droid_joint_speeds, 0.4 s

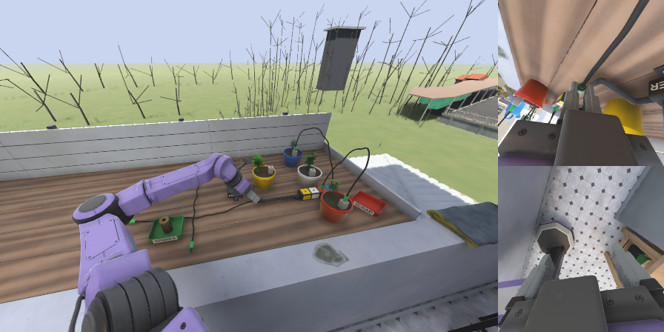R joints 159 -17 -58 79 72 -127 -4, 407 -423 374, 0 0 -100, 0 -100 0, 94. L joints 151 95 34 113 80 73 -16, 503 370 73, 45 -38 -81, 30 92 -26, 12. Torso joints 732. Base. Head 41 33. Camera 117 59 549, 63 56 -54, 66 -75 0

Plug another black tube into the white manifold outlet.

[0.00, 0.00, 0.00, 0.00, 0.00, 0.00, 0.00, 0.00, -0.06, -0.43, 0.00, -0.04, 0.33, -0.22, 0.92, 1.00, 0.000, 0.000, 0.000, 0.000, 0.00, 0.00]
